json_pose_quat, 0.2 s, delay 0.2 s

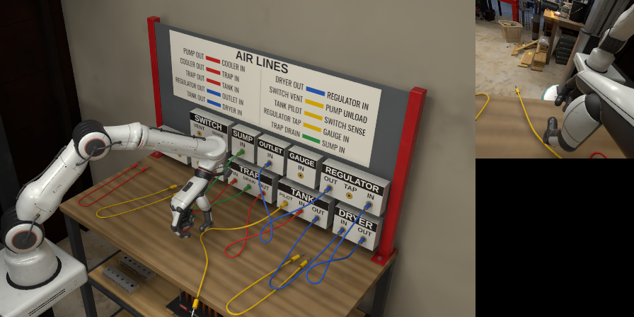R 464 -345 112, -13 -32 -94, -94 34 1, 17, tips 25 40 154, 24 94 157, 9 62 105, -14 57 94, -30 55 84. Base. Camera -499 -1284 1251, 67 53 -53, 62 -78 0
{"arm": {"position": [0.464, -0.345, 0.112], "rotation": [0.146, 0.566, -0.806, 0.094], "gripper": 0.017, "thumb": [0.025, 0.040, 0.154], "index": [0.024, 0.094, 0.157], "middle": [0.009, 0.062, 0.105], "ring": [-0.014, 0.057, 0.094], "little": [-0.030, 0.055, 0.084]}, "base": [0.000, 0.000, 0.000]}

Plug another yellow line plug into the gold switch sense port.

{"arm": {"position": [0.426, -0.399, 0.087], "rotation": [0.174, 0.439, -0.878, 0.079], "thumb": [0.025, 0.039, 0.154]}}
